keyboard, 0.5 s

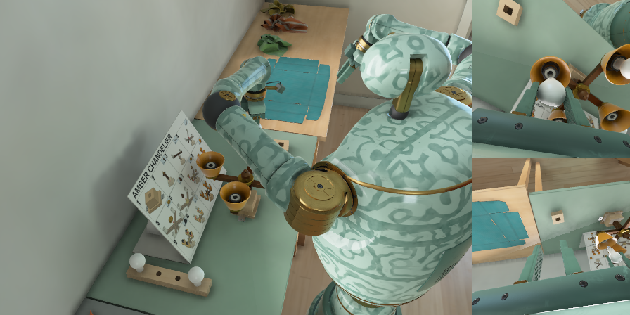R 346 721 1249, -47 88 7, -14 0 -99, 31. L 39 795 1061, -1 100 0, 12 0 -99, 42. Base. Camera 1047, -2 66 76, 100 3 0

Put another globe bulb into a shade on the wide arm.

L> d2 f7 w2 q1 x10
